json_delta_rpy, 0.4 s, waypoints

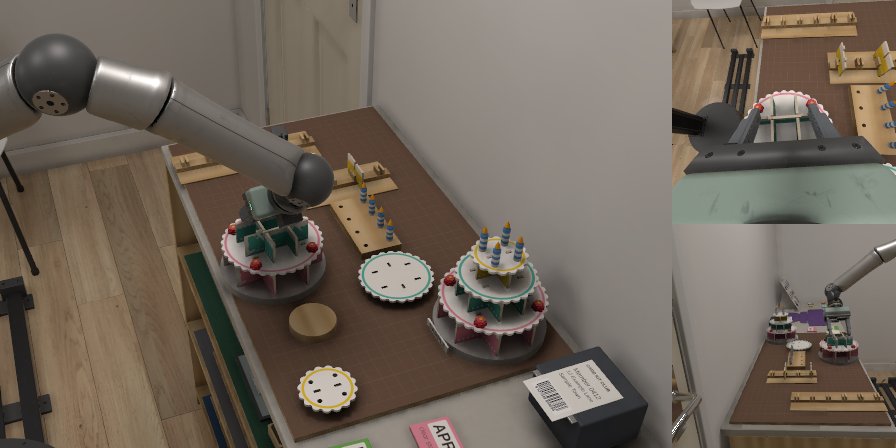R 596 -88 130, -6 71 -71, 100 9 0, 69. Base. Camera 268 -1200 1004, 30 73 -62, 93 -37 1

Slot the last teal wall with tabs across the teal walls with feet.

{"arm": {"position": {"x": 0.0, "y": 0.2, "z": -0.5}, "rotation": {"roll": -0.3, "pitch": 0.0, "yaw": -0.1}, "grip": 0.75}}
